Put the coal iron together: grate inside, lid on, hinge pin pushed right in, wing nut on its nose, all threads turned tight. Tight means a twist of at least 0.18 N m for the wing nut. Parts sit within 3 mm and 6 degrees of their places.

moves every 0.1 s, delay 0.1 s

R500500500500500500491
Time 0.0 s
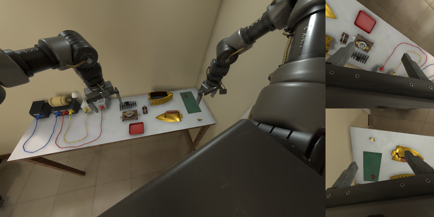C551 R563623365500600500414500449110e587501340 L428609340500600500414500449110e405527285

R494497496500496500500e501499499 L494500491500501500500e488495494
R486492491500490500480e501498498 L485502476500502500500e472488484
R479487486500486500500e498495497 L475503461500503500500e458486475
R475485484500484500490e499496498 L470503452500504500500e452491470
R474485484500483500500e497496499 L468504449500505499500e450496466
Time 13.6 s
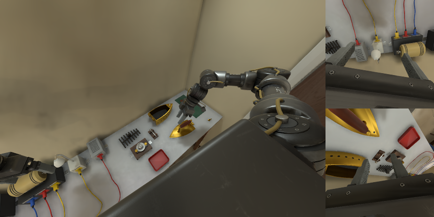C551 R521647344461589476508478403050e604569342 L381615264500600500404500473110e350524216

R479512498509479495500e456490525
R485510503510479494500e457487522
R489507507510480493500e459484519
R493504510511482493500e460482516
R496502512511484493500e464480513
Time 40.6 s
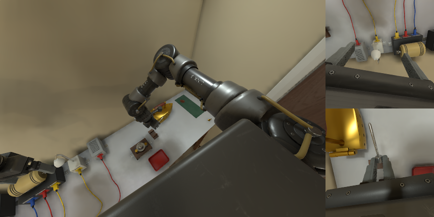C551 R488660343529593523577492436015e504553349 L381616264500600500404500473110e350524216

R511503496490462486500
R511503496489462486500
R511502497488463485500
R511502497488463485500
R511504496488463485500
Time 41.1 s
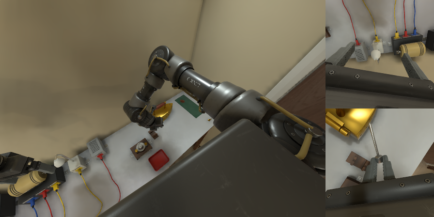C551 R494662341535590528593464502015e500553346 L381616264500600500404500473110e350524217

R510510497489466486500
R506516499490472488500
R498517507494483492500e497517496
R489512515e503516500
R491506513
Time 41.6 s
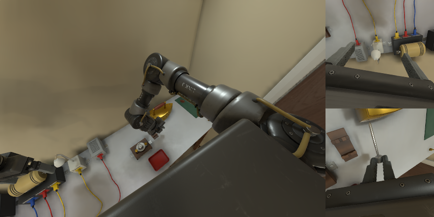C551 R497667342539586532568450554015e495558343 L381616264500600500404500473110e350524217

hold
R500500500
hold
hold
hold
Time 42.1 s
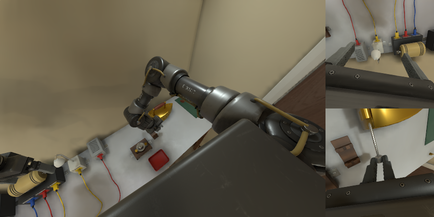C551 R495669345539586532567450554015e496561343 L381616264500600500404500473110e350524217

R496500504499499500500
R492499508
R488499513
R485499517
R483499520e500502499
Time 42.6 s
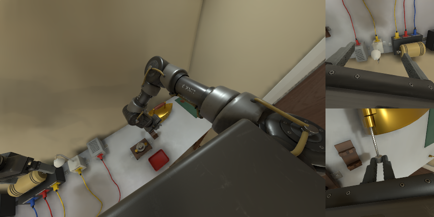C551 R492669348539587531567450555015e496560342 L381616264500600500404500473110e350524216

R483500521500500501500e501507500
R486500518e499507499
R489500514
R493500508
hold
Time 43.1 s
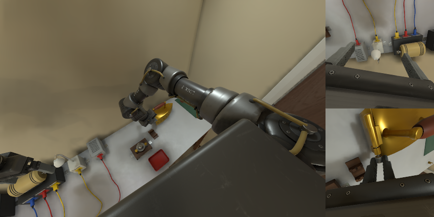C551 R484668357539587531567450555015e495562341 L381615263500600500404500473110e350524216

hold
hold
R500500501500500500516
hold
hold
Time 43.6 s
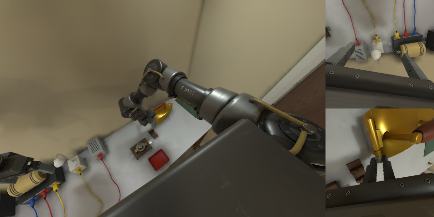C551 R483669358539587531567450555018e495562341 L381615264500600500404500473110e350524217

R500500500
R499497498
R494484494
R491469491
R500462493501505503500
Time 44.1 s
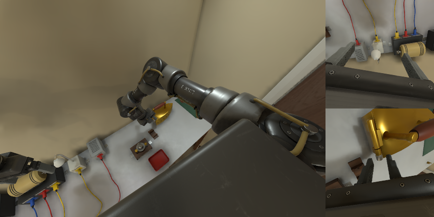C551 R482664356539587531567450555031e494561341 L381615263500600500404500473110e350524216

R516466498502510506500
R537482505504517509500
R551500508504522512503
R557509509504525513500
R556509508504526512505e565500524
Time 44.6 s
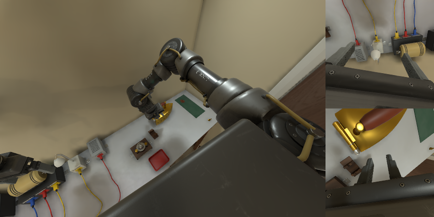C551 R497655357533591527586460532031e511550352 L381615264501600500404501473110e350524216

R555508507504526512500e565499518
R555507507503526511500e573503514
R555508508502526511500e583512508
R556509508502526511503e584514500
R557509509501526511500e585515491
